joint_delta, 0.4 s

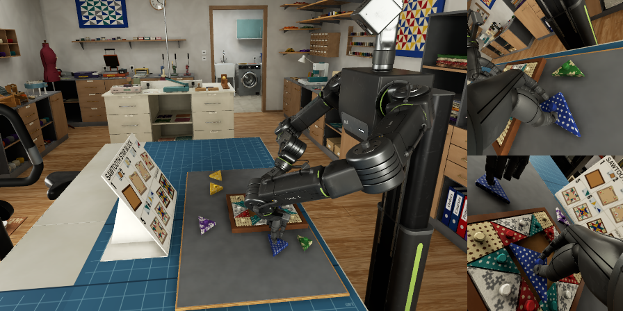R joints 40 29 -77 121 13 -80 60, 402 1 57, 1 0 -100, 92 39 1, 5, tips 13 25 104, 13 47 106, 6 38 54, -8 35 49, -18 35 44. L joints 72 49 -101 87 118 -69 -105, 426 208 40, 0 0 -100, 64 77 0, 14, tips 12 -21 105, 13 -59 106, 5 -37 62, -9 -34 56, -18 -33 49. Torso joints 884. Base. Camera 636 1031 597, -9 -94 -33, -99 10 -2

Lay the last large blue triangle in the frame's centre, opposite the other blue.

R489502496484486523501495t501507498i502492498m500500500r500500500l501499501 L489493501488498506492488t500492500i500511500m500500500r500500500l500500500 B500500500
